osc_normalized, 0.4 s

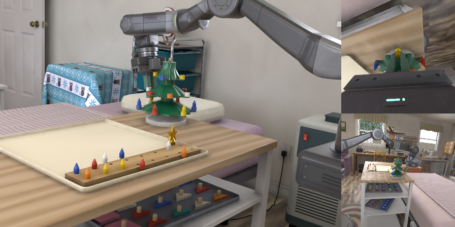R 761 74 875, -25 3 -97, -12 -99 0, 10. Base. Camera -381 1074 1158, 70 -67 -22, -68 -73 6

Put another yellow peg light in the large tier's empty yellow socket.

[-0.001, -0.001, -0.033, 0.000, 0.000, 0.000, 0.85, 0.000, 0.000, 0.000]
